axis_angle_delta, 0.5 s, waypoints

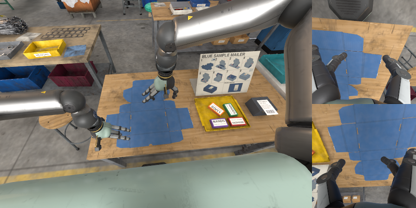R 477 -81 1016, 0 0 -100, 0 100 0, 90, tips 0 -58 145, 23 100 132, 0 50 146, -23 100 132. L 342 220 878, -1 -5 -100, 1 100 -5, 90, tips 0 58 146, 23 -102 129, 0 -50 147, -23 -102 129. Base. Head -6 56. Camera 126 -6 1485, 55 -6 -83, -10 -99 0

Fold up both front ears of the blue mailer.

right position: -2.6 -2.2 -3.1; rotation: -0.58 0.81 -0.09 0.1; gripper: 5.6; thumb: 0.0 1.5 -0.4; index: 0.0 0.3 -0.3; middle: 0.0 -2.1 -1.6; ring: 0.0 0.3 -0.3
left position: 0.0 -0.1 -0.2; rotation: 1.00 -0.04 -0.01 1.7; gripper: 5.6; thumb: 0.0 -1.5 -0.5; index: 0.0 0.1 0.1; middle: 0.0 2.2 -1.6; ring: 0.0 0.1 0.1
base: 0.0 0.0 0.0
head: 0.1 0.0
